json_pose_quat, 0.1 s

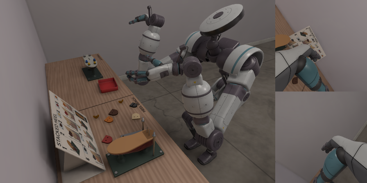R 434 -586 463, 65 -72 -24, -74 -67 0, 119, tips 21 -14 152, 30 130 154, 6 130 154. L 735 44 395, 31 -95 -1, -90 -30 33, 119, tips 21 13 152, 30 -130 154, 6 -130 154. Base. Camera 1097 730 761, -38 -74 -56, -88 47 -3
{"right": {"position": [0.434, -0.586, 0.463], "rotation": [0.250, 0.720, -0.322, 0.562], "gripper": 0.119, "thumb": [0.021, -0.014, 0.152], "index": [0.030, 0.130, 0.154], "middle": [0.006, 0.130, 0.154]}, "left": {"position": [0.735, 0.044, 0.395], "rotation": [0.503, 0.635, -0.316, 0.494], "gripper": 0.119, "thumb": [0.021, 0.013, 0.152], "index": [0.030, -0.130, 0.154], "middle": [0.006, -0.130, 0.154]}, "base": [0.000, 0.000, 0.000]}

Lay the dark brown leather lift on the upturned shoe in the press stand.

{"right": {"position": [0.434, -0.587, 0.463], "gripper": 0.103, "index": [0.024, 0.130, 0.154], "middle": [0.006, 0.080, 0.140]}}
